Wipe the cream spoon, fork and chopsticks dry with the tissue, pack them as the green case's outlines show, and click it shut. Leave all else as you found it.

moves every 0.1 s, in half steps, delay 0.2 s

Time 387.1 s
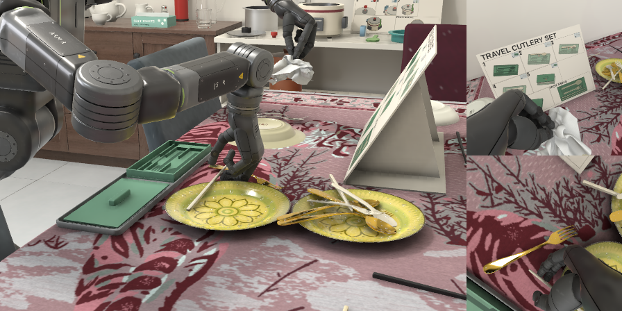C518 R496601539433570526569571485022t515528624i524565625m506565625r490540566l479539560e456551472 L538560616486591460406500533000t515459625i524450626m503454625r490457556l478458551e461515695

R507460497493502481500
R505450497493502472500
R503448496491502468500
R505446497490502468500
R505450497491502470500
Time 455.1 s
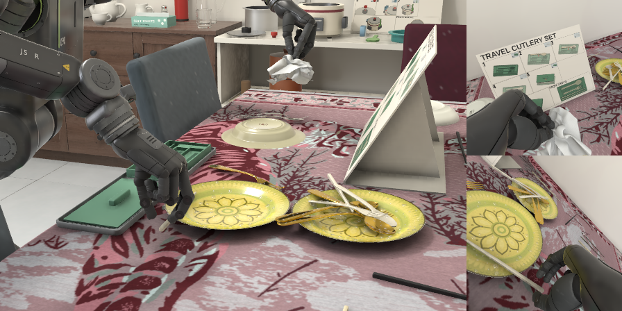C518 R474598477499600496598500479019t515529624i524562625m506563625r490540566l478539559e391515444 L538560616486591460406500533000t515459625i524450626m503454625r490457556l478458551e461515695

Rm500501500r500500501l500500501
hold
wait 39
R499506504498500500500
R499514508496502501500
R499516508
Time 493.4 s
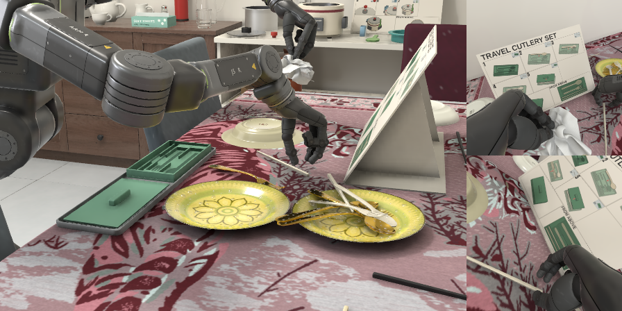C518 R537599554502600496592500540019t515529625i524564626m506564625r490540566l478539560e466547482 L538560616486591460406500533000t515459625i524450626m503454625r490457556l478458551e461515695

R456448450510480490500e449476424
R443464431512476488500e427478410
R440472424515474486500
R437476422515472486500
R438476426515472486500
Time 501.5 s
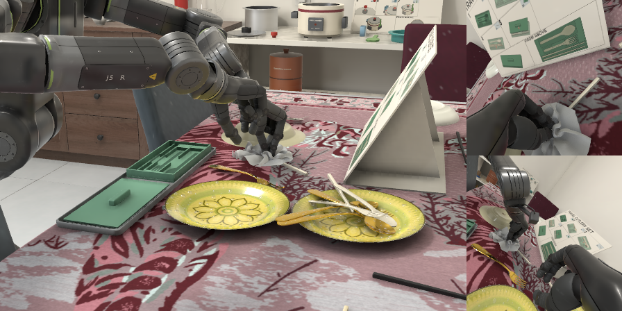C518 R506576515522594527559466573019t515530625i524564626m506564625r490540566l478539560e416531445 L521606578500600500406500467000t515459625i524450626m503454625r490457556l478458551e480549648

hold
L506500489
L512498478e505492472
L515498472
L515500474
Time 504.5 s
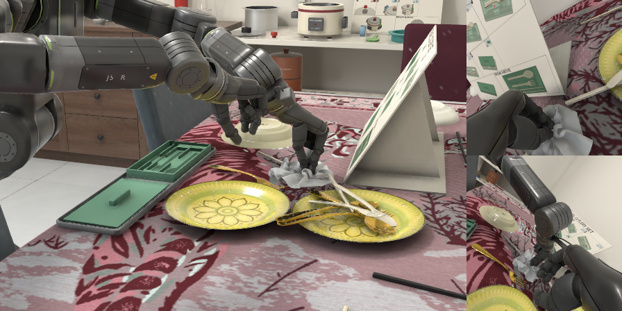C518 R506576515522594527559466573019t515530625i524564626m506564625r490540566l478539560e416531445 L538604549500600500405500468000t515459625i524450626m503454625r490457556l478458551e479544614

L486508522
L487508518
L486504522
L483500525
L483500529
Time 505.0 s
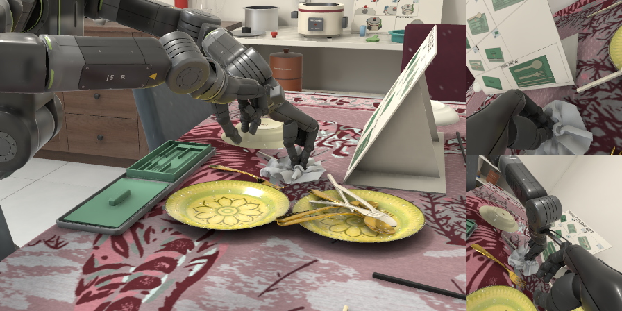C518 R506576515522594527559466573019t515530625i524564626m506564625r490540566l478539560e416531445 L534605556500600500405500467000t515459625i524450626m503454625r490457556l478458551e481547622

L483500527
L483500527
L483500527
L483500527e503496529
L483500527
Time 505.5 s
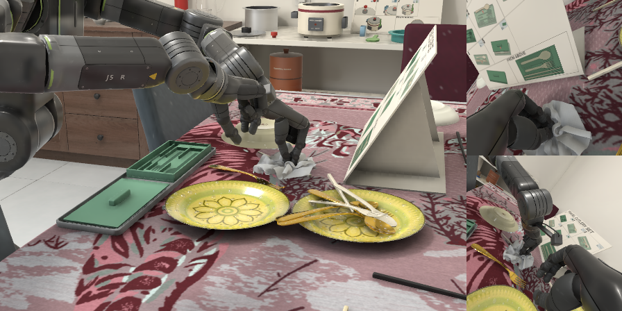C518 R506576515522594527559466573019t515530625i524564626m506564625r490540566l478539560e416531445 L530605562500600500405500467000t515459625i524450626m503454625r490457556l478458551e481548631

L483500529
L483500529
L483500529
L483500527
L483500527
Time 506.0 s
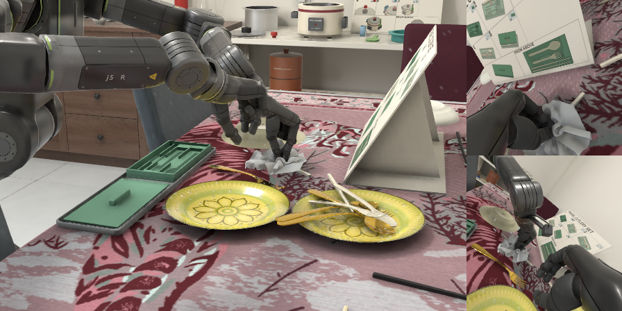C518 R506576515522594527559466573019t515530625i524564626m506564625r490540566l478539560e416531445 L526606569500600500405500467000t515459625i524450626m503454625r490457556l478458551e482548639

L483500529
L483500529
L481500527
L481500527
L481500527
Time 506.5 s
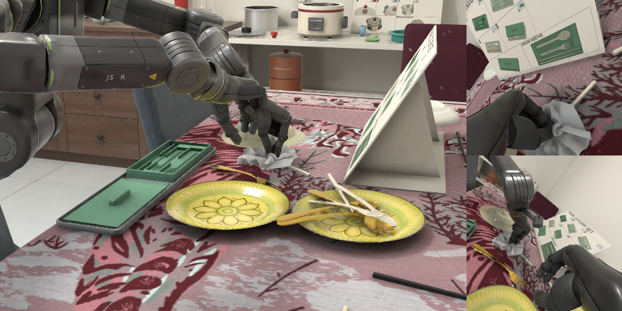C518 R506576515522594527559466573019t515530625i524564626m506564625r490540566l478539560e416531445 L522606576500600500405500467000t515459625i524450626m503454625r490457556l478458551e481549647

L483500527e498496524
L483500525e498494524
L481500525
L481500527
L481500525
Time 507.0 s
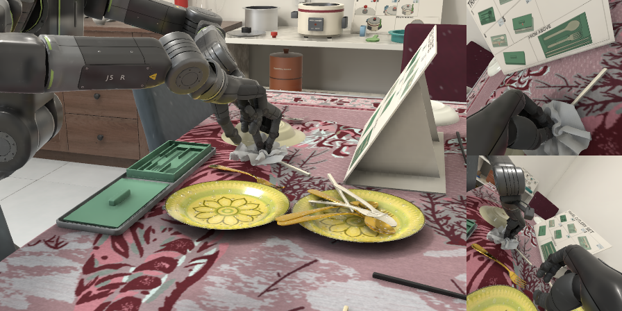C518 R506576515522594527559466573019t515530625i524564626m506564625r490540566l478539560e416531445 L518606583500600500405500467000t515459625i525450626m503454625r490457556l478458551e480548654

L489500516
hold
hold
hold
hold
L502500498
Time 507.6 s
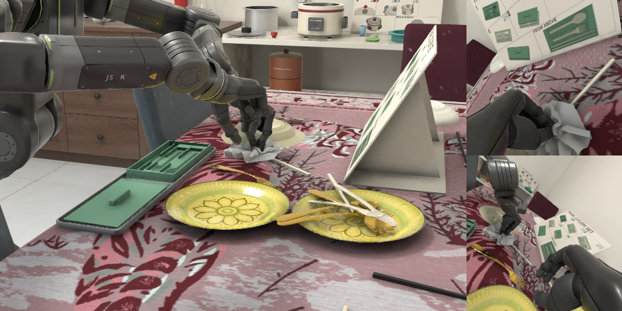C518 R506576515522594527559466573019t515530625i524564626m506564625r490540566l478539560e416531445 L515606587500600500405500467000t515459625i524450626m503454625r490457556l478458551e479549657

L505500495
L511500486
L514500478
L517498475
L517498475
L517498473
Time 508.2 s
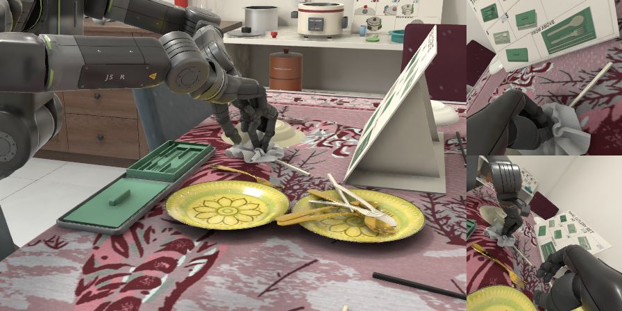C518 R506576515522594527559466573019t515530625i524564626m506564625r490540566l478539560e416531445 L517606584500600500406500467000t515459625i524450626m503454625r490457556l478458551e480549653

L517498473
L517498475
L517498475
L517498475e506492468
L515498472
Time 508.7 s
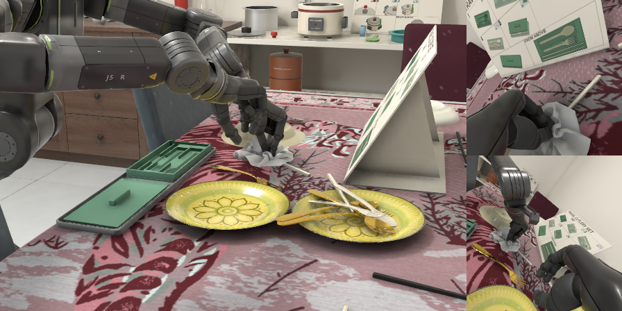C518 R506576515522594527559466573019t515530625i524564626m506564625r490540566l478539560e416531445 L522606577500600500405500467000t515459625i524450626m503454625r490457556l478458551e481549645

L515498474
L513498474
L515498474
L514498476
L512498476
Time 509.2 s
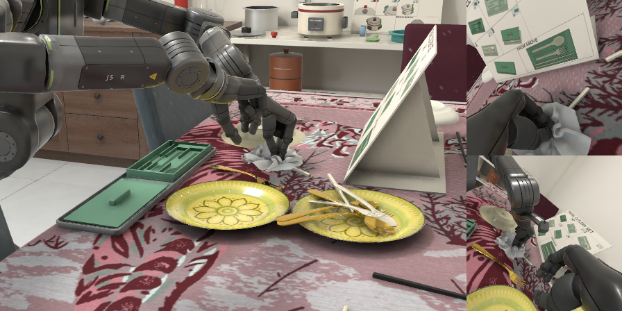C518 R506576515522594527559466573019t515530625i524564626m506564625r490540566l478539560e416531445 L526606570500600500405500467000t515459625i524450626m503454625r490457556l478458551e482548637

L514498476
L515498474
L514498476
L514498476
L514498476
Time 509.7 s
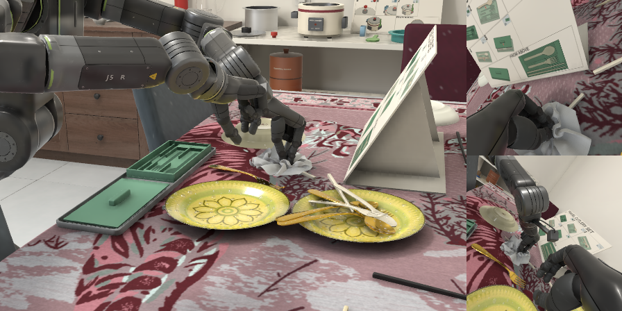C518 R506576515522594527559466573019t515530625i524564626m506564625r490540566l478539560e416531445 L530606563500600500405500467000t515459625i524450626m503454625r490457556l478458551e481547629

L515498474
L514498476
L512498476
L512498476
L514498476
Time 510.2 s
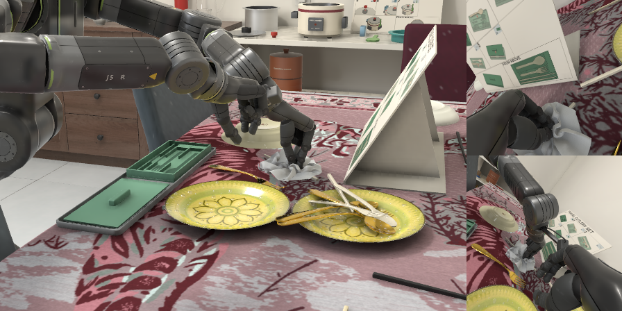C518 R506576515522594527559466573019t515530625i524564626m506564625r490540566l478539560e416531445 L534605556500600500405500467000t515459625i524450626m503454625r490457556l478458551e480547620

L514498476
L514498476
L512498476
L509496485
L503492494
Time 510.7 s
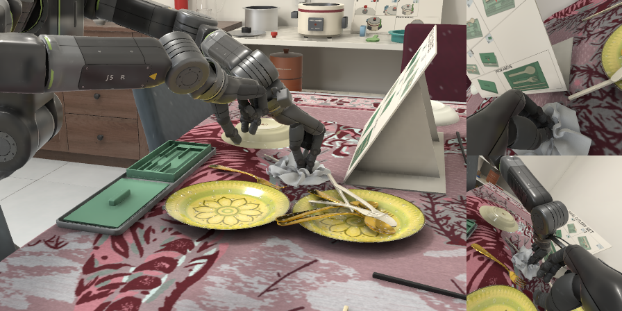C518 R506576515522594527559466573019t515530625i524564626m506564625r490540566l478539560e416531445 L539605549500600500405500467000t515459625i524450626m503454625r490457556l478458551e477546610

L500478502e504484499
L498464502
L500450502
L498436502
L498416502
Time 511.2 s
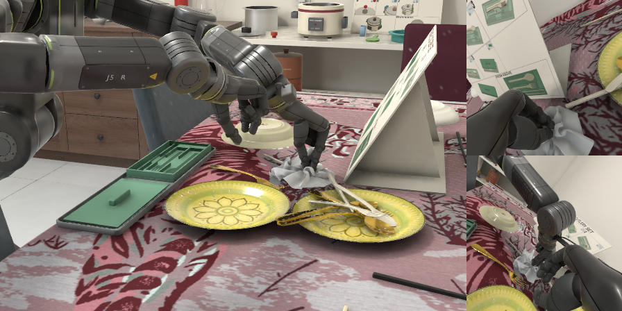C518 R506576515522594527559466573019t515530625i524564626m506564625r490540566l478539560e416531445 L540601547500600500405500467000t515459625i524450626m503454625r490457556l478458551e478542610

L497404506
L499408518498504500500e515456529
L500420536494508499500e522450557
L497442564490516500500e524460602
L496460591484524501500e520480636
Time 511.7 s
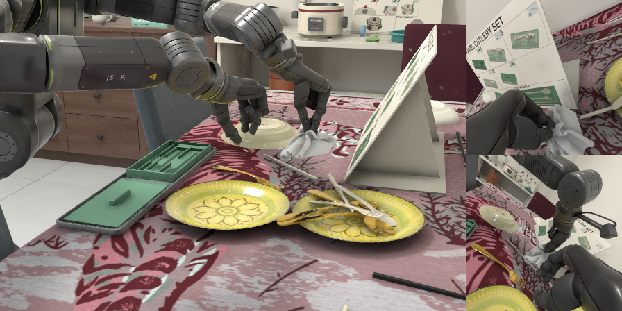C518 R506576515522594527559465573019t515530625i524564626m506564625r490540566l478539560e416531445 L540579549501600499405500469000t515459625i524450626m503454625r490457556l478458551e483531618

L495470605481528503500e507500654
L495472607479528502500e492516647
L495476609480530500500e477524642
L497476607480530500500
L497476607482528501500
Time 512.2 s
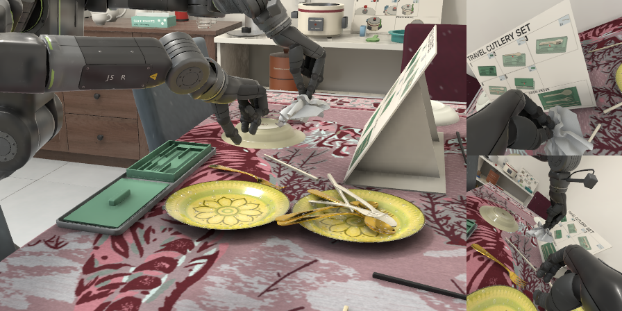C518 R506576516521594527559466573019t515530625i524564626m506564625r490540566l478539560e416531445 L539569573498599484400497491000t515459625i524450626m503454625r490457556l478458551e483531656

L497476609480528500500
L497474609480528500500
L497476607480528500500
L497476607480528500500e443502579
L498476601482528501500
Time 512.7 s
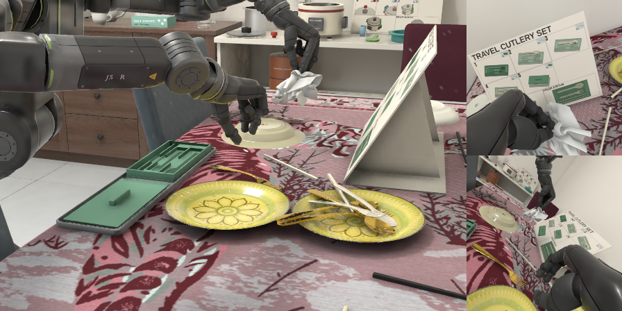C518 R506576516522594527559466573019t515530625i524564626m506564625r490540566l478539560e416531445 L538563600492594468402498517000t515459625i524450626m503454625r490457556l478458551e469535684

L498484567488518500500
hold
L498498502
hold
hold
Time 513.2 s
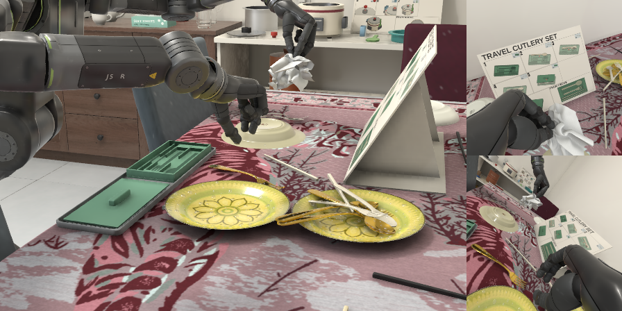C518 R506576516522594527559466573019t515530625i524564626m506564625r490540566l478539560e416531445 L538560616487590459405501533000t515459625i524450626m503454625r490457556l478458551e462535693

hold
hold
hold
hold
hold
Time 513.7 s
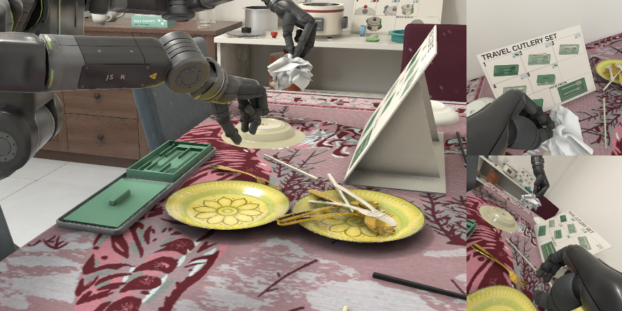C518 R506576515522594527559466573019t515530625i524564626m506564625r490540566l478539560e416531445 L538560616487590460405500532000t515459625i524450626m503454625r490457556l478458551e462535693

hold
hold
hold
hold
hold
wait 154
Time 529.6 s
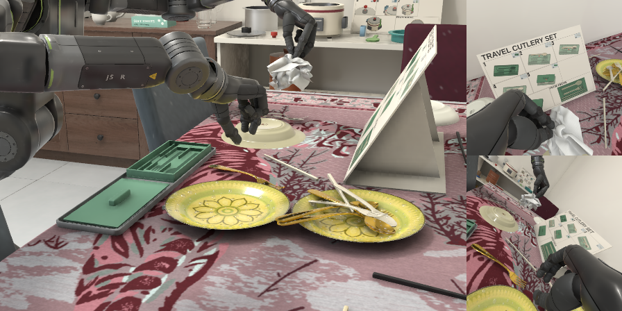C518 R506576516522594527559466573019t515530625i524564626m506564625r490540566l478539560e416531445 L538560616487590460405500532000t515459625i524450626m503454625r490457556l478458551e462535693

hold
hold
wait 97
Rt500494501i500508502m499495496
Rt500480502i498523502m499483482
Rt500466500i495534500m499479463
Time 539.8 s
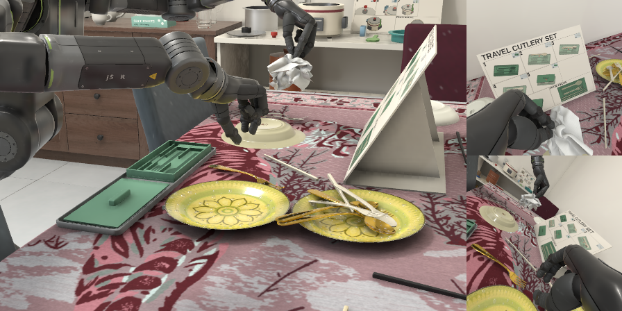C518 R506576515522594527559466573020t515529625i524565626m506563625r490540566l478539560e416531445 L538560616487590460405500532000t515459625i524450626m503454625r490457556l478458551e462535693

Rt500465498i493532497m500487458
Rm501497470
Rt500488497i496509497m501500487
Rm500500495
Rm500500497
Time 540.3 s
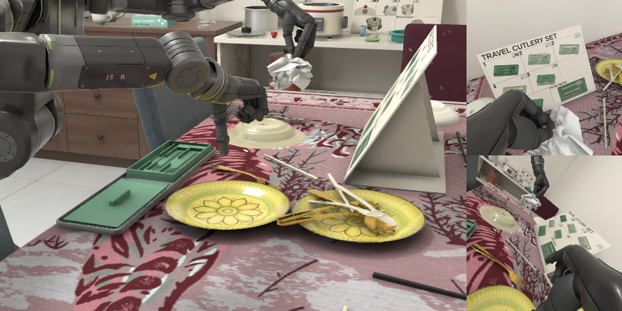C518 R506576516522594527559466573069t515490624i516603625m506544577r490540566l478539560e416531445 L538560616487590460405500532000t515459625i524450626m503454625r490457556l478458551e462535693

hold
hold
R514504523495506503500t500506502i500498501
R533510544493514507500t500512502i499493502
R541512556490516508500t500515501i499489502
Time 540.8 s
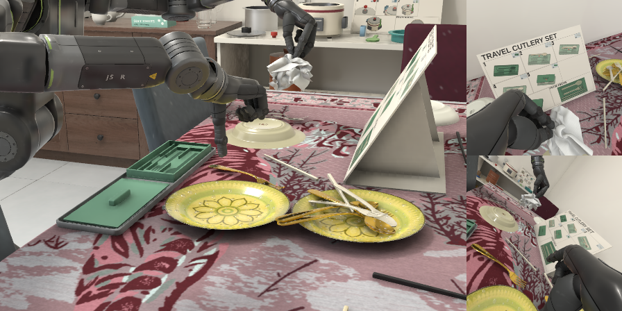C518 R507577517521594525560467573071t515489623i515605624m506544574r490540566l478539560e418532446 L538560616487590460405500532000t515459625i524450626m503454625r490457556l478458551e462535693

R541512554490516508500t500512499i500488501
R539512554490516508500t500508494i500489496e572514531
R538512551490516508500t500509489i500491492
R536512551490516508500t501510484i500489485
R534516551492516509500t501509487i501489486
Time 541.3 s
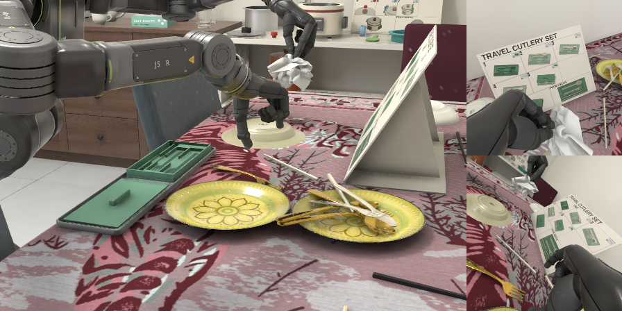C518 R518581530516598515572478566042t515508620i515587622m506544574r490540566l478539560e437537453 L538559616487590460405501532000t515459625i524450626m503454625r490457556l478458551e462534693

R532516550493512507500t501511492i502490490
R530520550493510507500t501511497i502490496
R526522547493508507500t501511499i501491499
R524522547495508507500t501508500i501490500
R524522547494508509500t501505500i501495500
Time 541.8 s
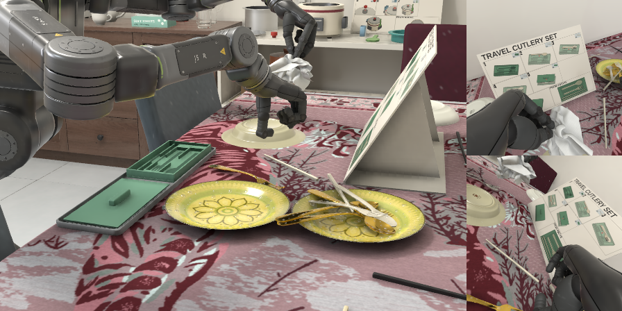C518 R526587543509599507580489559017t517524607i517570608m506544574r490540566l478539560e452542465 L538560616487590460405500532000t515459625i524450626m503454625r490457556l478458551e462535693

R524522547494508509500t500503500i500496500
R524524545493508507500t499495499e544506550
R521528540493508507500t500498498i501494498m500500498r500500498l501500498
R517532529495506505500t500501500i500499500m500501500r499500500l501500500
R511536520m500500501r499500500
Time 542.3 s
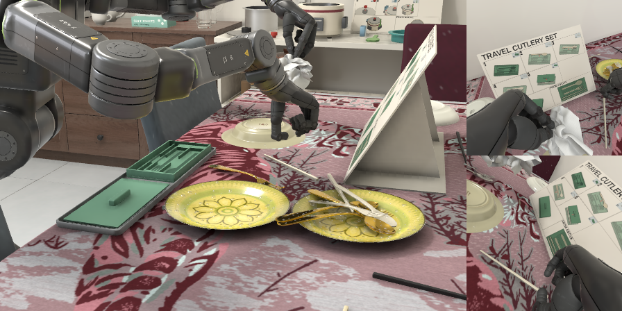C518 R533594555501600501585499553012t517526606i518563608m506543574r490540566l479539560e464544478 L538560616486590459405500532000t515459625i524450626m503454625r490457556l478458551e462535693

R503544509i500501501r500500501l500500501
R498544502500500500500t500502499i500496499m500500499r500500499l500500499
R498530500t500501500i500500499m500501500r501500500l500501500
Ri500501500m500501500l500501500
Rm500500501r500500501l500500501
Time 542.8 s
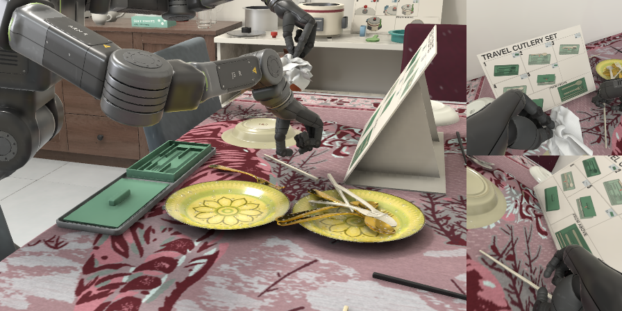C518 R534604557500600500585500552007t517531606i518561607m506544573r490540565l479539559e465549482 L538560616487590459405500532000t515459625i524450626m503454625r490457556l478458551e462535693

hold
hold
hold
hold
R498498498
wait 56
R498508500
R498518500
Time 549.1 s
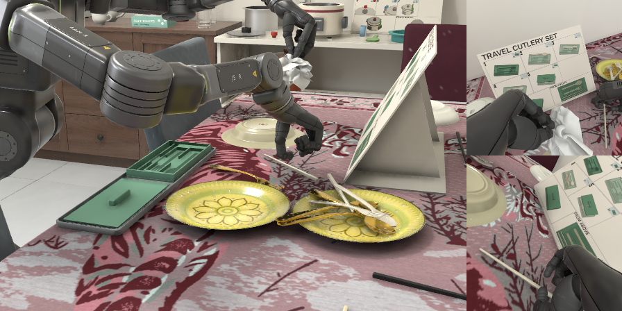C518 R534604557500600500585500552008t517531607i518563608m506544574r490540566l478539560e465549482 L538560616487590459405500532000t515459625i524450626m503454625r490457556l478458551e462535693

R498522500
R498520500
R498516500
R498514498
R498510498
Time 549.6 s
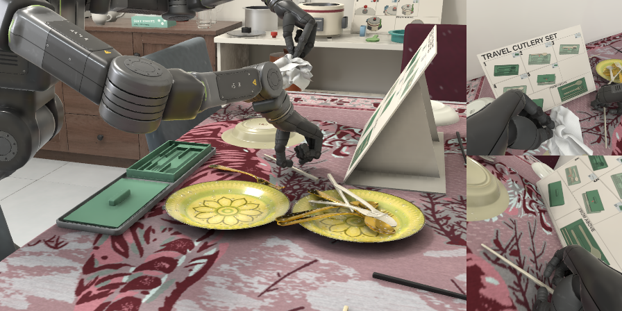C518 R534610557500600500585500552008t517531607i518563608m506544574r490540566l478539560e465552483 L538560616487590459405500532000t515459625i524450626m503454625r490457556l478458551e462535693

R498510500
hold
hold
hold
hold
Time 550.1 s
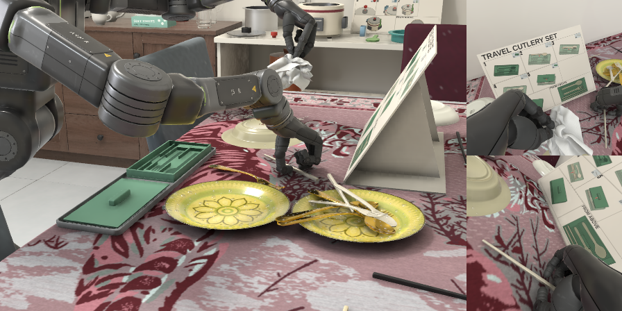C518 R534612557500600500585500552008t517531607i518563608m506544574r490540566l478539560e464553484 L538560616487590459405500532000t515459625i524450626m503454625r490457556l478458551e462535693

hold
Rt500505500i500495500
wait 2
Ri500495500
Rt500501500i500495500
Rt500501500
Rt500502500i500495500
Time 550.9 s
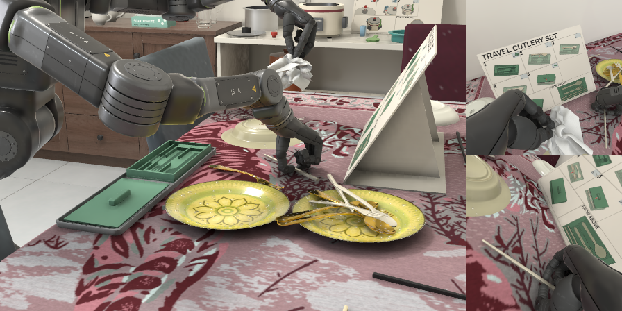C518 R534612557500600500585500552000t517536607i519556608m506544574r490540566l478539560e464553484 L538560616487590459405500532000t515459625i524450626m503454625r490457556l478458551e462535693

Rt500503500
Rt500500499i500499499
Rt501502497i501498497m500500498r500500498l501500498
Ri501497497m500500497r500500497l501500497
Rt501504498i501496498m500500497
Rm500500497r500500497l501500497
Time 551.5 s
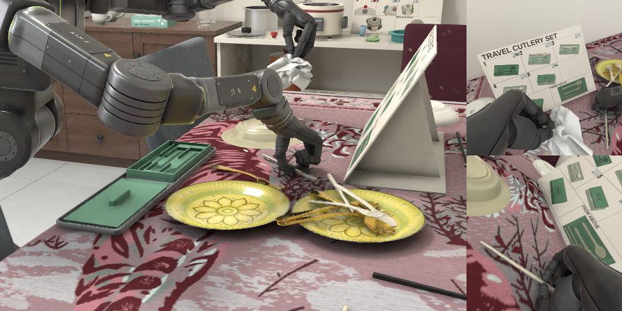C518 R534612557500600500585500552000t518537605i519554607m506544573r490540565l479539558e464553484 L538560616487590459405500532000t515459625i524450626m503454625r490457556l478458551e462535693

Ri500497499m500500497r500500497
Rm500500497l500500498
Rm500500497r500500497l500500498
hold
Rm500500497r500501498l500501498
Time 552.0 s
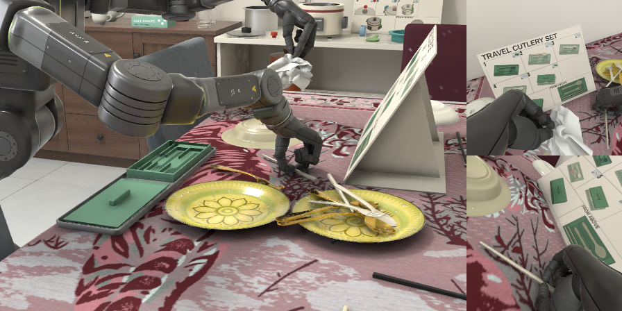C518 R534612557500600500585500552000t518537606i519554607m506544568r490540560l479539555e464553483 L538560616487590459405500532000t515459625i524450626m503454625r490457556l478458551e462535693

R498494500
R498486500
R498476500m500501499r500501499l500501499
R498472500e505482497
R498466500
R498456498i501496498r499501499
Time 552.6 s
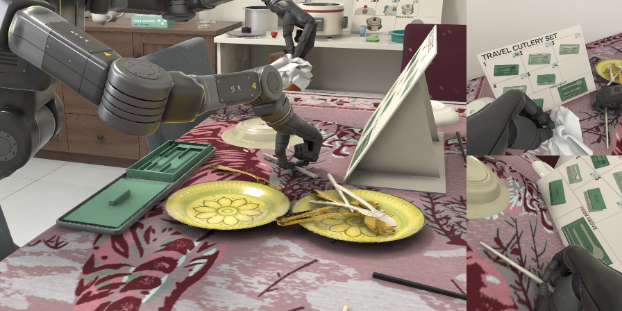C518 R534609557500600500585500552000t518537606i519554608m506544565r490541558l478541553e465551483 L538560616487590459405500532000t515459625i524450626m503454625r490457556l478458551e462535693

R492452501
R483452505500498500500
R465462512500488500500
R444474516500474500500
R429486520500464500500
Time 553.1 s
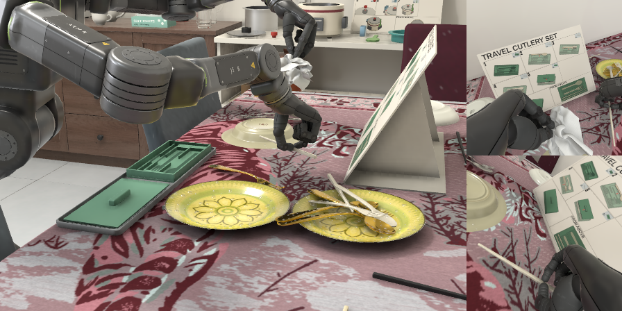C518 R532598558500600500585500553000t518537606i519553608m506545565r490542558l478541552e465546480 L538560616487590459405500532000t515459625i524450626m503454625r490457556l478458551e462535693

R420492524500462500500
R414494527500462500500e489492482
R412494529500462502500
R414494527500462502500
R416494528500460502500
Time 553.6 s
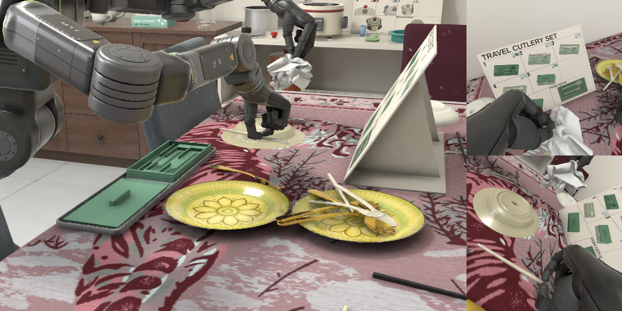C518 R512595564501600500564500577000t518537606i519553608m506545565r490542558l478541552e462545475 L538560616486590459405500532000t515459625i524450626m503454625r490457556l478458551e462535693

R418496524502462500500
R427500523502466500500
R433508521500476502500
R440514520500488502500
R446520517
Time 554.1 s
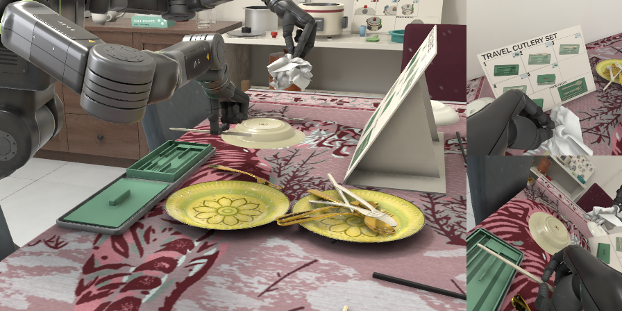C518 R492595571501600500536500593000t518537606i519553608m506545565r490542558l478541552e460546474 L538560616487590459405500532000t515459625i524450626m503454625r490457556l478458551e462535693

R452522516e497516504
R468518510
hold
hold
hold
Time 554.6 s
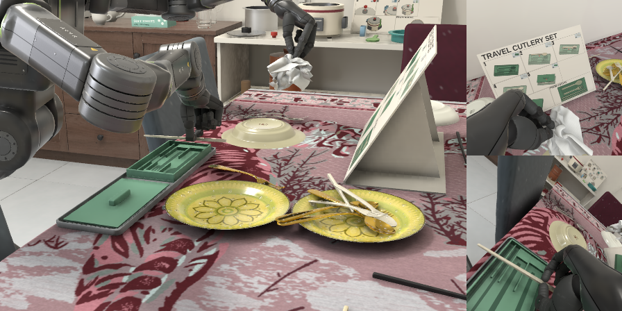C518 R481600575500600500533500594000t518537606i519553608m506545565r490542558l478541552e460550475 L538560616487590459405500532000t515459625i524450626m503454625r490457556l478458551e462535693

hold
R498498500
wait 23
Rt500503499
hold
hold
hold
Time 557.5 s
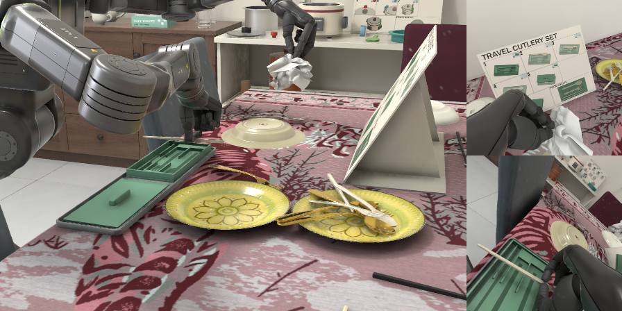C518 R481600575500600500533500594000t518537606i519553608m506545565r490542558l478541552e460550475 L538560616487590459405500532000t515459625i524450626m503454625r490457556l478458551e462535693

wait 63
Rt501503499
hold
R498506498500504500500
R498514498500508500500
R496518497500508500500
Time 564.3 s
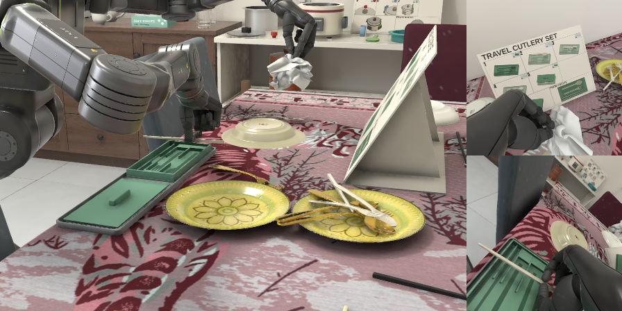C518 R481600575500600500533500594000t518536606i519553608m506545565r490542558l478541552e459550475 L538560616487590459405500532000t515459625i524450626m503454625r490457556l478458551e462535693

R496516497500506500500
R498512498
R498508498
R498508500
R498506500
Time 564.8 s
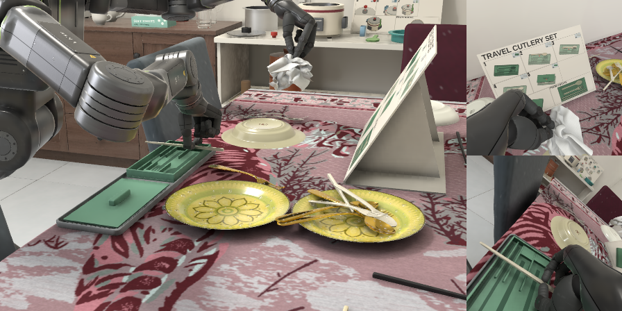C518 R480604575499600500538500592000t518536606i519553608m506545565r490542558l478541552e458553475 L538560616487590459405500532000t515459625i524450626m503454625r490457556l478458551e462535693

hold
hold
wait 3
Rt500501500i500498499
Rt500499500i500501500
hold
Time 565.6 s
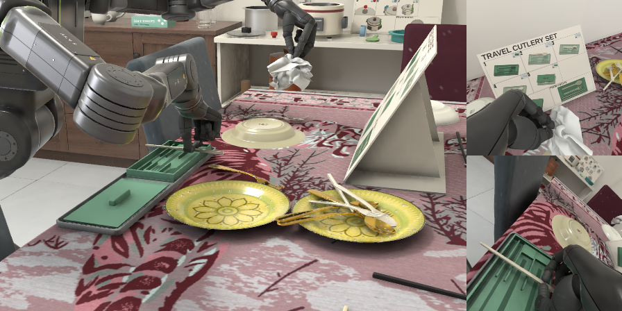C518 R480606575499600500538500592000t518536606i519553608m506545565r490542558l478541552e458553475 L538560616487590459405500532000t515459625i524450626m503454625r490457556l478458551e462535693

Rt500498500i500502500
Rt500497500i500503500
Rt500495500i499504500
Ri499507500m500499504r500498503l501498502
Rt500498500i499506500m500499507r501497504l501498503
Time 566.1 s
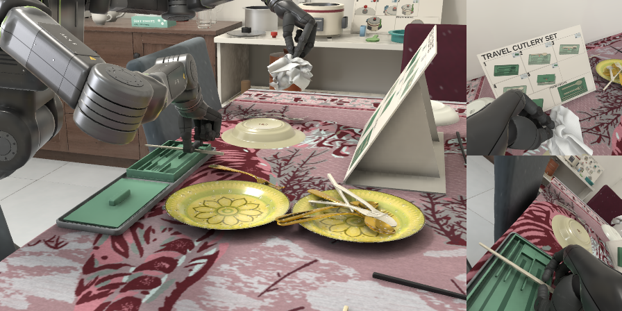C518 R480606575499600500538500592003t518533606i519557608m506545565r490542558l478541552e458553475 L538560616487590459405500532000t515459625i524450626m503454625r490457556l478458551e462535693

Rm500499507r500499506l501498503
Rm500500505l500500505
Rm500500503r500501503l500500503
Rr500500502l500500503
Rr500500502
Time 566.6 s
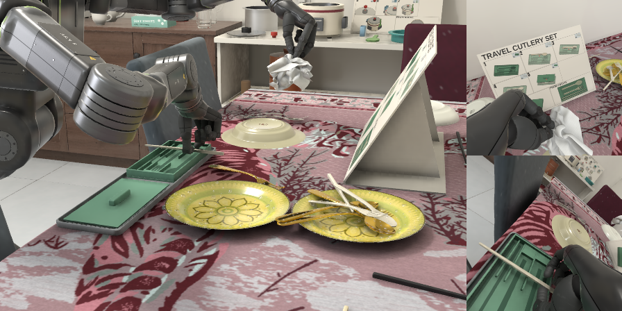C518 R480606575499600500538500592007t518531606i518563608m506543573r490540564l479539558e458553475 L538560616487590459405500532000t515459625i524450626m503454625r490457556l478458551e462535693

Rm500500501
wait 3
R498490500
R500480500
R502474498
R505474497
R509474494500498500500
